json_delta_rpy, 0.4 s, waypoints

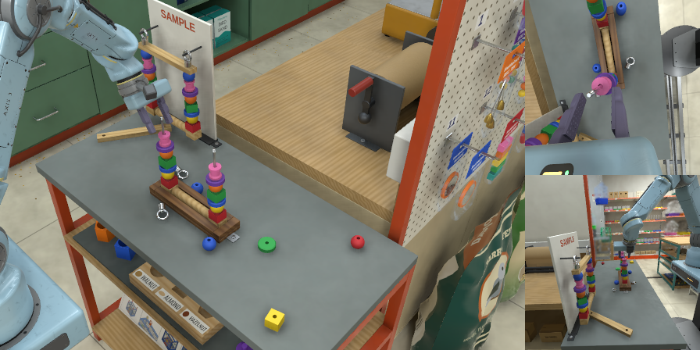R 542 119 211, 2 -49 -87, -100 -3 -1, 40. Camera -66 -765 963, 57 51 -65, 68 -73 2

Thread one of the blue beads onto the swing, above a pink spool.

{"arm": {"position": {"x": -25.4, "y": -12.8, "z": 60.8}, "rotation": {"roll": 3.9, "pitch": 0.3, "yaw": 12.9}, "grip": 0.61}}
